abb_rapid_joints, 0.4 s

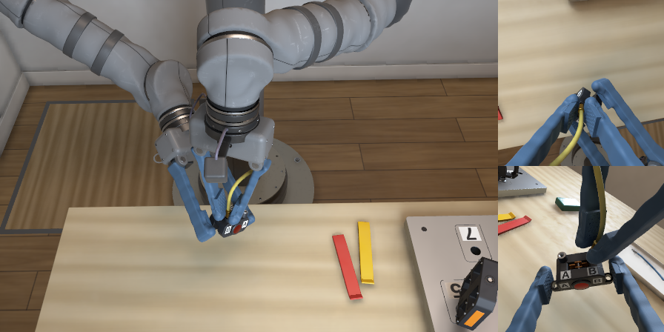R joints 82 20 -119 93 1 -49 93, 678 42 78, 80 47 -37, 60 -61 51, 72. L joints 66 8 -52 64 88 -120 -113, 685 50 126, 19 -6 -98, -27 -96 1, 6. Camera 1055 113 698, -62 -5 -78, -6 100 -2
T_ROB_R: MoveAbsJ [81.5,20.4,-119.1,92.5,0.9,-49.5,92.6], vmax, fine, tool0;
T_ROB_R: g_MoveTo 71.8;
T_ROB_L: MoveAbsJ [66.4,7.6,-51.6,64.5,88.1,-120.2,-113.1], vmax, fine, tool0;
T_ROB_L: g_MoveTo 5.6;

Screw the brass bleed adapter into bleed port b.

T_ROB_R: MoveAbsJ [81.5,20.6,-119.0,92.6,0.8,-49.4,92.8], vmax, fine, tool0;
T_ROB_R: g_MoveTo 62.2;
T_ROB_L: MoveAbsJ [66.6,8.2,-52.5,65.3,88.3,-119.4,-163.4], vmax, fine, tool0;
T_ROB_L: g_MoveTo 16.0;
